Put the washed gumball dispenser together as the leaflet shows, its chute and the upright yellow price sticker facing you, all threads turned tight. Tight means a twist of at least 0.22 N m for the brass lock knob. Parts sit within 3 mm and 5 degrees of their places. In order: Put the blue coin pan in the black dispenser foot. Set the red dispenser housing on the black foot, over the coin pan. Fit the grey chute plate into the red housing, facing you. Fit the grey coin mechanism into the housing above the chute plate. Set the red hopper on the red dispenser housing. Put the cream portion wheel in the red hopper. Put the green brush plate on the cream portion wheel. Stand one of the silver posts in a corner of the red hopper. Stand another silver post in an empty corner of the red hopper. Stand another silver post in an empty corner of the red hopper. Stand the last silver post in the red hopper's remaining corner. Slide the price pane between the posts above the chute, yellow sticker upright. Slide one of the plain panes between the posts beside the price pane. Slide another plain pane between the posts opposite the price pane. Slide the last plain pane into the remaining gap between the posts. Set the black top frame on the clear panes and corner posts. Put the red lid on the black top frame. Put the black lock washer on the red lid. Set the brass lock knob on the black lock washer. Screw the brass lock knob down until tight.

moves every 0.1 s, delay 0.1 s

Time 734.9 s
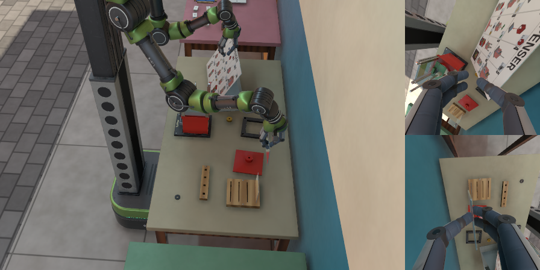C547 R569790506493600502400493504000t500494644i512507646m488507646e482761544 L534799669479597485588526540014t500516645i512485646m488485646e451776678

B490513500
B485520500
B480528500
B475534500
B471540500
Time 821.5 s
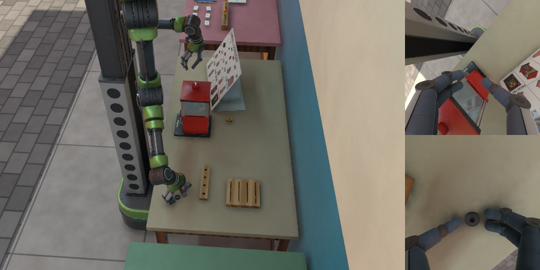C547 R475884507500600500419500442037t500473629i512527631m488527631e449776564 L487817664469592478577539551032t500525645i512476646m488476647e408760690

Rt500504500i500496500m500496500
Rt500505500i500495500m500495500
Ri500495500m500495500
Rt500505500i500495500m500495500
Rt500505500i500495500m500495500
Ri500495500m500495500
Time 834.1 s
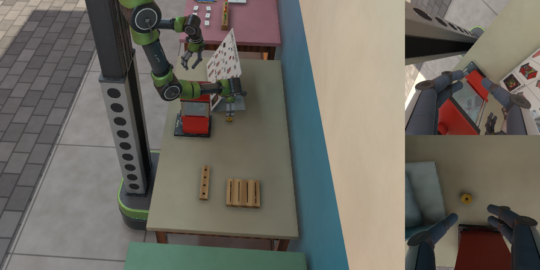C547 R538861627499600501510501400053t500465646i512534647m488535647e468774575 L487817664469592478577539551032t500525645i512476646m488476647e408760691

R504521508
R502514505
hold
R500504501
hold
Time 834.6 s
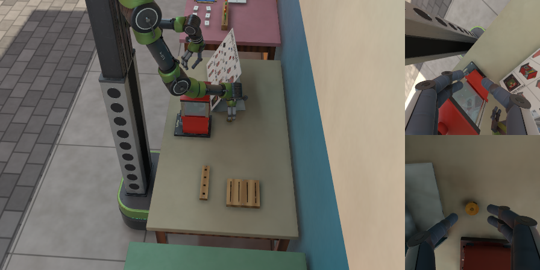C547 R540870630500600501510501400053t500465646i512534647m488534647e476771579 L487817664469592478577539551032t500525645i512476646m488476647e408760691

hold
hold
R499505500
R499511500499500499500
R499519500
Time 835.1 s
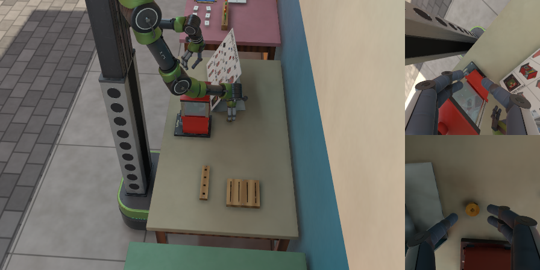C547 R540872631500600501510501400053t500465646i512534647m488534647e476771580 L487817664469592478577539551032t500525645i512476646m488476647e408760691

R499523500
R499520499
R499514499
hold
hold
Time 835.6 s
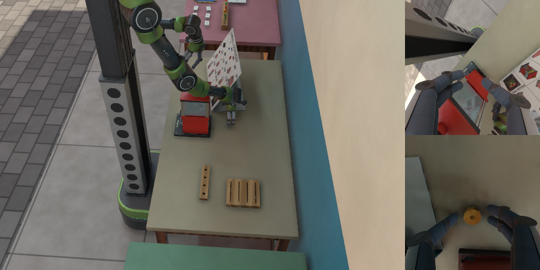C547 R540879631500600500510500400053t500465646i512534647m488534647e482768583 L487817664469592478577539551032t500525645i512476646m488476647e408760691

hold
hold
hold
Rt500509500i500492500m500492500
Rt500512500i500488500m500488500
Rt500512500i500488500m500488500
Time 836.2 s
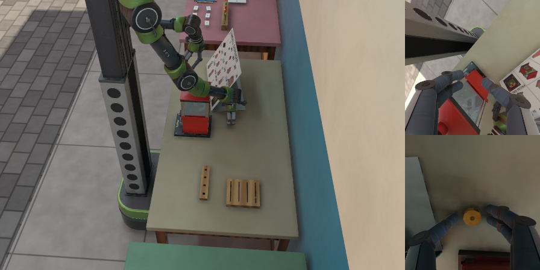C547 R540880630501600500510500400045t500469646i512531647m488531647e483768583 L487817664469592477577539551032t500525645i512476646m488476647e408760691

Rt500513500i500488500m500488500
Rt500503500i500498500m500498500
Rt500507497i500495498m500495498
Rt500518491i500487495m500485494
Rt500529484i500478490m500476489
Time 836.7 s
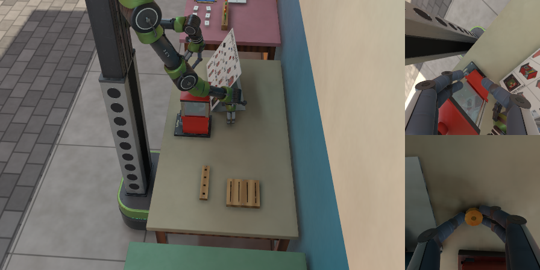C547 R540880630500600500510500400023t500480645i512520646m488521647e483768583 L487817664469592477577539551032t500525645i512476646m488476647e408760691

Rt500526486i500480491m500477490
Rt500520491i500483493m500479492
Rt500518493i500484494
hold
hold
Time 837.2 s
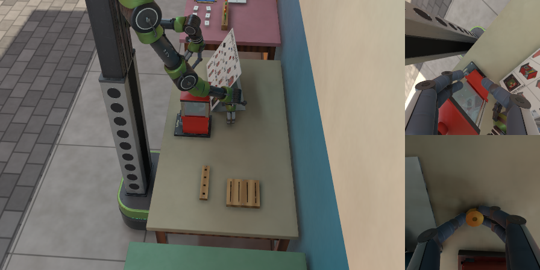C547 R540880630500600500510500400021t500482644i512519645m488521646e483768583 L487817664469592477577539551032t500525645i512476646m488476647e408760691

R499495500
R499489499501499500500
R498475497502497501500
R497461494504495501500
R493447490505493501500
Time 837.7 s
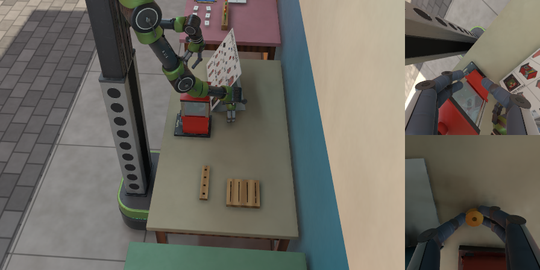C547 R540875630500600501511501401021t500482644i512518645m488521646e480769582 L487817664469592477577539551032t500525645i512476646m488476647e408760690

R490438485505491502500t500522490i500482493m500477491
R487433483505490502500t500525488i500479492m500475490
R485432482504489502500t500528486i500477491m500472488
R482432482502488501500
R481432483501488501500i500478490
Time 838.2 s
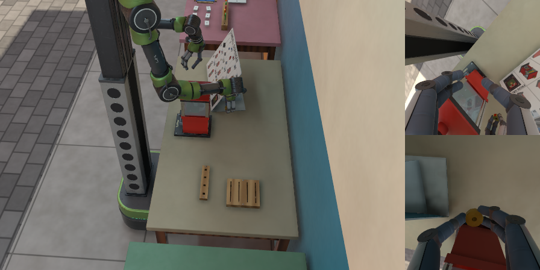C547 R536851625498600508523508403020t500482644i512518646m488521646e466774573 L487817664469592477577539551032t500525645i512476646m488476647e408760690

R479432484499489500500
R477433484498489500500
R474434484496490499500
R471436484494491498500
R465440484494492498500
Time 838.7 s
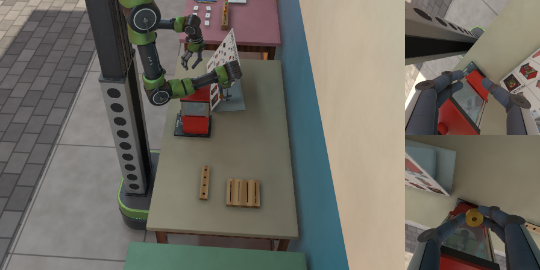C547 R528825619498600506538506407020t500482644i512518646m488521646e456776569 L487817664469592477577539551032t500525645i512476646m488476647e408760690

R458446486495494498500
R451452494
R446458503498498499500
R446465510
R450472512
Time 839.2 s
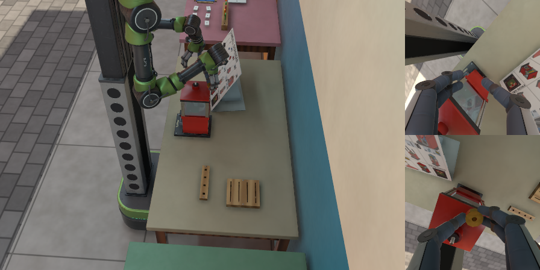C547 R511805616501600500543500410020t500482644i512518646m488521646e445776565 L487817664469592477577539551032t500525645i512476646m488476647e408760690

R458482512
R467490511
R477498508
R485502505
R492503503
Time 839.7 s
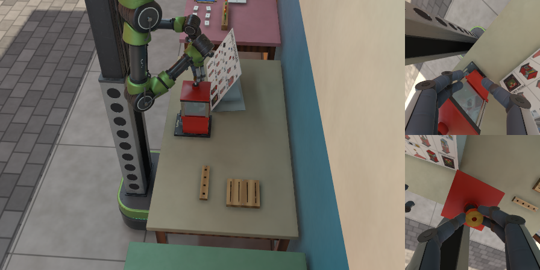C547 R496800620501600500544499410020t500482644i512518646m488521646e438775559 L487817664469592478577539551032t500525645i512476646m488476647e408760690

R496503501
hold
R499501500
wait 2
R500499500500501500500
R501499501499504500500
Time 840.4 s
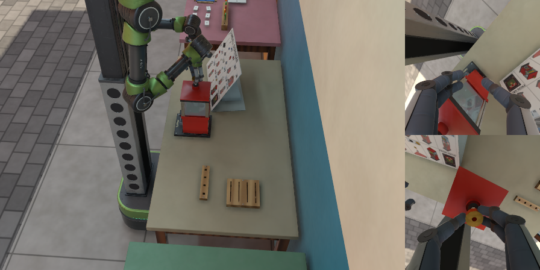C547 R495801620501600500544500410020t500482644i512518646m488521646e437775558 L487817664469592478577539551032t500525645i512476646m488476647e408760691

R502501502499505500500
R501503501
R500505501t500527487m500472487
R500506500
R500506500
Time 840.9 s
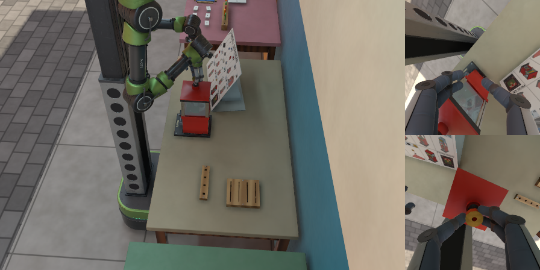C547 R495801621501600499540499408020t500482644i512518646m488521646e437775557 L487817664469592478577539551032t500525645i512476646m488476647e408760691

R500507500
R500507500
R499507500
R500499500
R500497500
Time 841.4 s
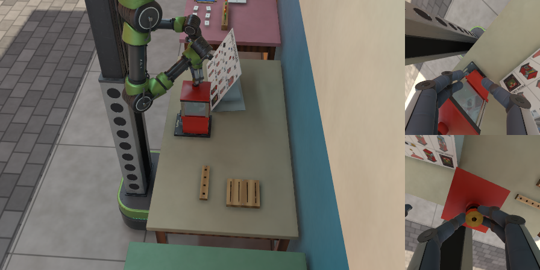C547 R496804621500600499539499408020t500482644i512517645m488520646e436774557 L487817664469592478577539551032t500525645i512476646m488476647e408760691

hold
hold
hold
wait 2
R499498499
R499498499500500499500
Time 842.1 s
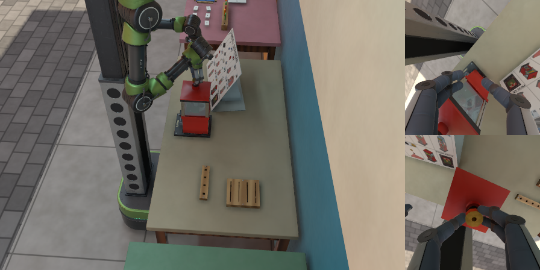C547 R496803621501600499540499408020t500482644i512517645m488520646e436775557 L487817664469592478577539551032t500525645i512476646m488476647e408760691

R499500499
R499503499
R499505499
R500506499
hold
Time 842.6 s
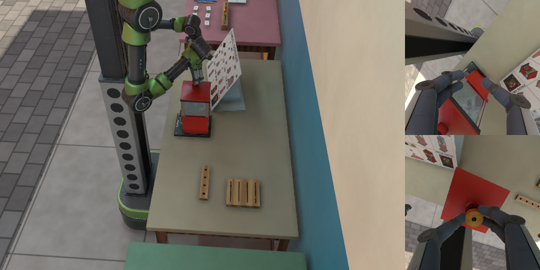C547 R495804621501600499540499408020t500482644i512517645m488520646e436774557 L487817664469592478577539551032t500525645i512476646m488476647e408760691

hold
hold
hold
R499500500500501500500
R499501500500510500500
R499501499500522500500
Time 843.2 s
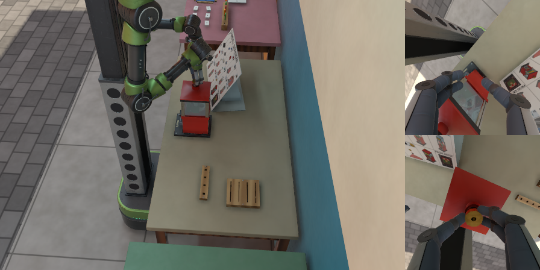C547 R496805621501600499539498408020t500482644i512517645m488520646e435774556 L487817664469592478577539551032t500525645i512476646m488476647e408760691

R499501499500531500500
R499501499501535500500
R499501500501527499500
hold
hold
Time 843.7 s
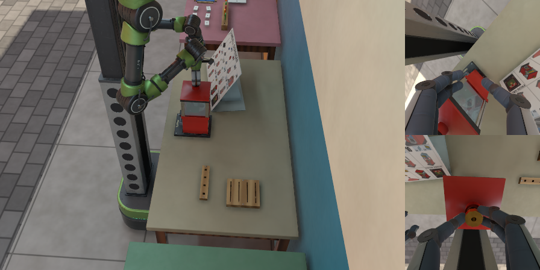C547 R496805621501600498503498400020t500482644i512517645m488520646e431773552 L487817664469592478577539551032t500525645i512476646m488476647e408760690

R499501500500503500500
hold
hold
hold
R499500500
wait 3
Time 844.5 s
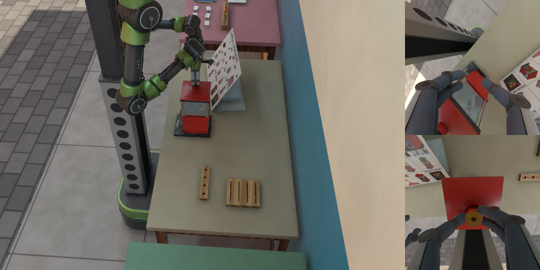C547 R496805621501600498499498400020t500482644i512517645m488520646e431773551 L487817664469592478577539551032t500525645i512476646m488476647e408760691

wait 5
Rt500514495i500489496m500485495
Rt500499500i500499500m500499500
Rt500499500i500501500m500501500
Rt500498500i500502500m500502500
R500500500t500497500i500503500m500503500
Rt500492500i500509500m500508500
Rt500483500i500520500m500517500
Rt500476501i500525501m500523501
Rt500473501i500527501m500526501
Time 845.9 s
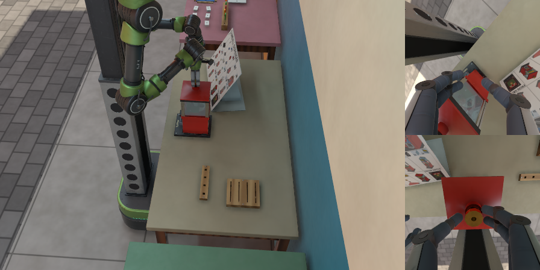C547 R496805621501600498499498400041t500471645i512528646m488530646e431773551 L487817664469592478577539551032t500525645i512476646m488476647e408760691

Rt500480500i500519500m500518500
Rm500510499
hold
Ri500502500
hold
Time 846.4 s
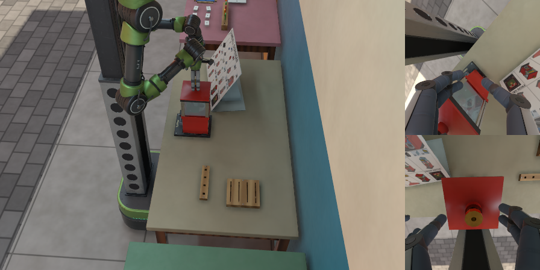C547 R496805621501600498499498400096t500443645i512556647m488556647e431773552 L487817664469592478577539551032t500525645i512476646m488476647e408760691

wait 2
R498503487501500501500
R497505476502500501500
R497505472
R499502476501500501500
R506501481
R513500483
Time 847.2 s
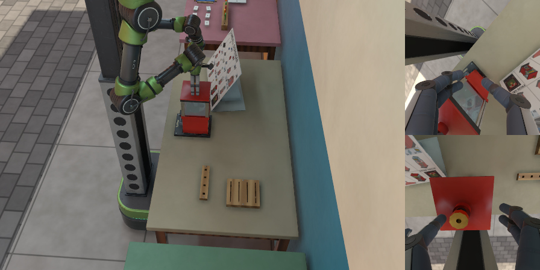C547 R495806614500600500499500400096t500443645i512556647m488556647e424771551 L487817664469592478577539551032t500525645i512476646m488476647e408760690

R516500482
R513500479
R506500476t500504501
R497500475t500506501
R487500478t500508502
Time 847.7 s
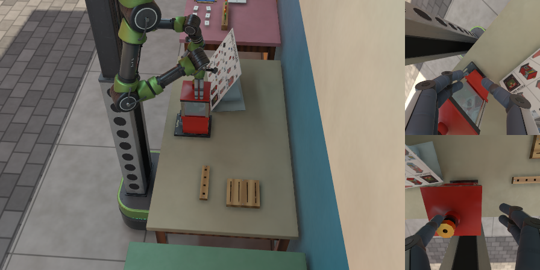C547 R500806607500600501499501400101t500437644i512556647m488556647e423772555 L487817664469592477577539551032t500525645i512476646m488476647e408760691

R478500483t500509502
R472501492t500508501
R469501502
R475501512
R484500519t500498500
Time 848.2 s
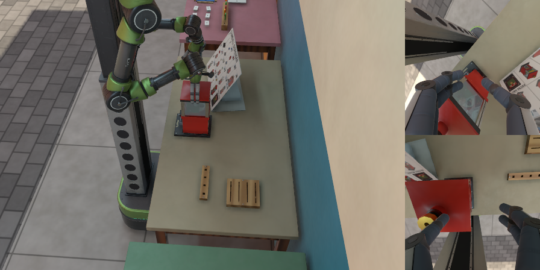C547 R494806601500600501498501400090t500449646i512556647m488556647e415768553 L487817664469592478577539551032t500525645i512476646m488476647e408760691

R495500523t500495500
R504500523t500495500
R513500520t500493499
R520499515t500493499
R525499507t500494499
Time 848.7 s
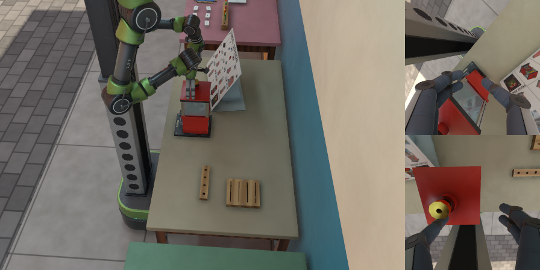C547 R490807608499600500500500400093t500446646i512556647m488556647e418769548 L487817664469592478577538551032t500525645i512476646m488476647e408760691

R526499498
R522500489t500501500
R516500481t500503500
R506500477t500504500
R497500476t500507501
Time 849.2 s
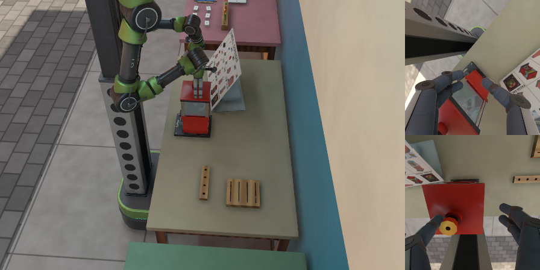C547 R499806608499600500499500400102t500437644i512556647m488556647e424772554 L487817664469592477577539551032t500525645i512476646m488476647e408760691

R487500479t500508502
R479500483t500510502
R472500492t500509501
R468501501t500506501
R473501511
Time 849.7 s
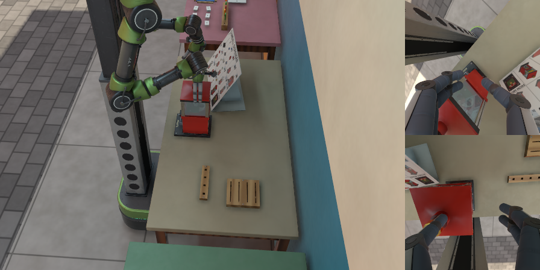C547 R497806601500600501496501400092t500447646i512556647m488556647e417769555 L488817664468592478577539551032t500525645i512476646m488476647e408760690

R482500518t500497500
R494500523t500495500
R504500523t500495499
R514500520t500493499
R520499515t500493499
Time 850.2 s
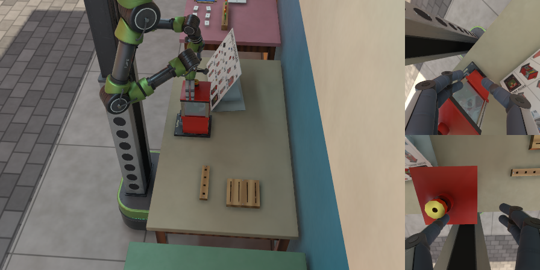C547 R490807607500600500499500400091t500448646i512556647m488556647e416768548 L487817664469592478577538551032t500525645i512476646m488476647e408760691

R525499507t500494499
R526499498
R522500489
R516500481t500503501
R506500477t500504501
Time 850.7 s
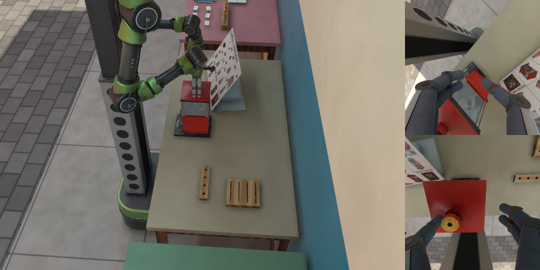C547 R498806610500600500500500400101t500438645i512556647m488556647e424771553 L487817664469592477577539551032t500525645i512476646m488476647e408760691

R498500476t500506501
R494500482t500508501
Rt500509501
Rt500508501
Rt500506501
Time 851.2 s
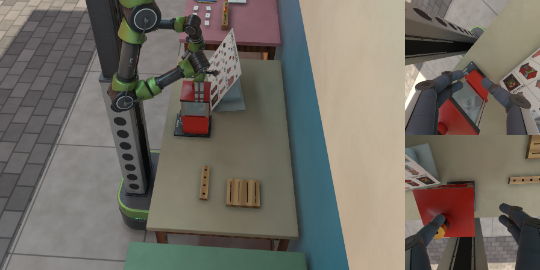C547 R500806603500600501498501400098t500441645i512556647m488556647e421771556 L488817664468592477577539551032t500525645i512476646m488476647e408760691

hold
hold
hold
Rt500499500
Rt500498500
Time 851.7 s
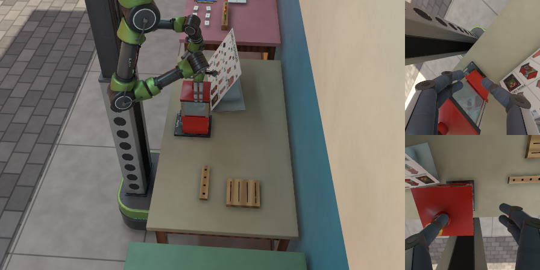C547 R499806602500600501498501400092t500447646i512556647m488556647e420771556 L487817664469592478577539551032t500525645i512476646m488476647e408760690

R494501499t500497500
R488501496
R481501495t500496500
R475501499t500495500
R475501507t500494499
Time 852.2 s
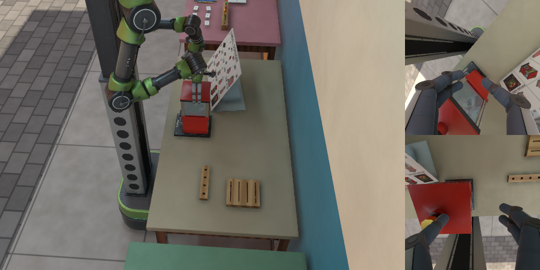C547 R496806601500600501498501400092t500447646i512556647m488556647e417770555 L487817664469592478577539551032t500525645i512476646m488476647e408760690

R479500515t500493499
R486500521t500492499
R496500524t500491499
R506500524t500491498
R516499521t500492498
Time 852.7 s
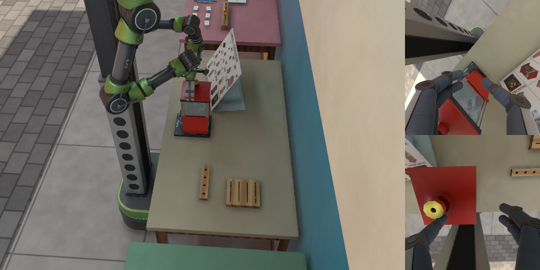C547 R490807606500600500499500400095t500444646i512556647m488556647e415768549 L487817664469592478577538551032t500525645i512476646m488476647e408760691

R522499514
R525499505
R523500495t500502500
R517500486t500505501
R511500481t500506501
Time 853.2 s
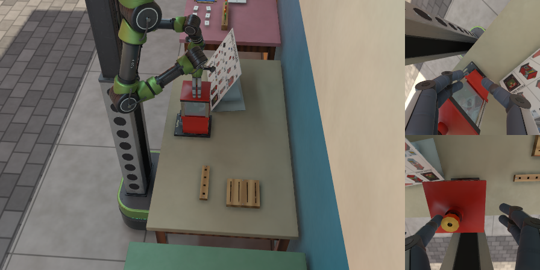C547 R498806610499600500499500400101t500438644i512556647m488556647e423771553 L487817664469592478577539551032t500525645i512476646m488476647e408760691

R502500477t500506501
R494500477t500508502
R484500480t500509502
R476500486t500509502
R470500494t500507501
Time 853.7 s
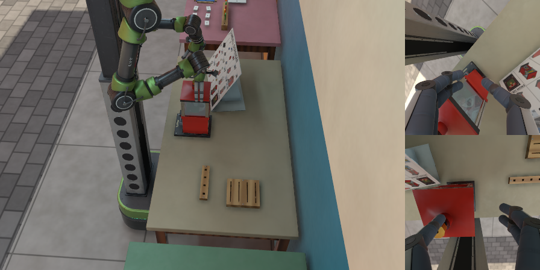C547 R500806602500600501497501400096t500443646i512556647m488556647e420771556 L488817664468592477577539551032t500525645i512476646m488476647e408760691

R470501504
R477500514t500498500
R487500520t500496499
R497500523t500494499
R507500522t500495499
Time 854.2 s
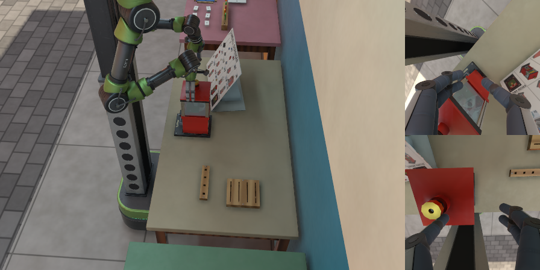C547 R490806605500600500499500400091t500448646i512556647m488556647e414768550 L486817664469592478577538551032t500525645i512476646m488476647e408760690

R515500519t500494499
R519499514t500493499
R517499509t500495499
hold
Rt500501500
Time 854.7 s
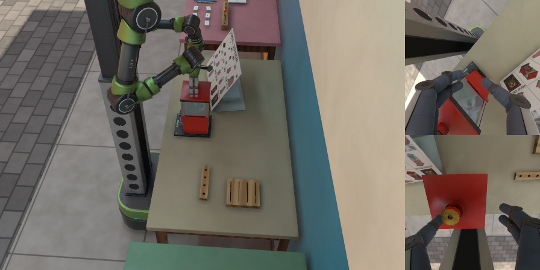C547 R494806611500600500500500400099t500440645i512556647m488556647e422771551 L487817664469592478577538551032t500525645i512476646m488476647e408760691

Rt500502500
Rt500503501
hold
R500500500
R503500499t500503500
